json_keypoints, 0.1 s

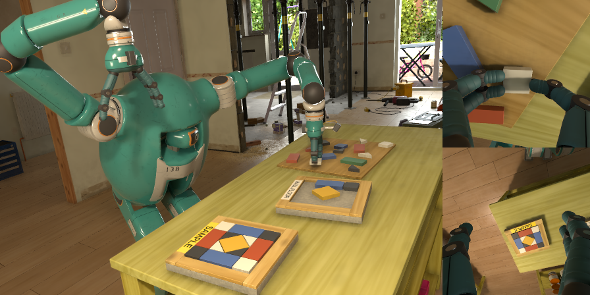R 357 -257 326, 0 0 -100, 0 100 0, 126, tips 0 -75 146, 12 74 147, -12 74 147. L 433 347 25, 0 0 -100, 54 -84 0, 31, tips 0 26 130, 12 -22 131, -12 -22 131. Base. Camera 1192 -651 468, -76 59 -28, 64 76 -10
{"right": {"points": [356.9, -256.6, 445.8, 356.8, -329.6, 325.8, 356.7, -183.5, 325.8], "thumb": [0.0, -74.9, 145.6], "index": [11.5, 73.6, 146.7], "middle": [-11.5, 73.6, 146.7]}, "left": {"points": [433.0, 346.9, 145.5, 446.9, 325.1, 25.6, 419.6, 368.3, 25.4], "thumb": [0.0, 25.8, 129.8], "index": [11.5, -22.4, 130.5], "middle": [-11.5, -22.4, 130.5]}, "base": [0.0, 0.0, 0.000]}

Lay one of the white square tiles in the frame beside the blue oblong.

{"right": {"points": [356.8, -256.6, 445.8, 356.7, -329.7, 325.8, 356.6, -183.6, 325.8]}, "left": {"points": [437.5, 340.3, 160.5, 447.4, 324.7, 40.5, 428.2, 355.5, 40.4], "thumb": [0.0, 18.8, 126.6], "index": [11.5, -16.6, 128.4], "middle": [-11.5, -16.6, 128.4]}, "base": [-0.3, 0.2, 0.000]}
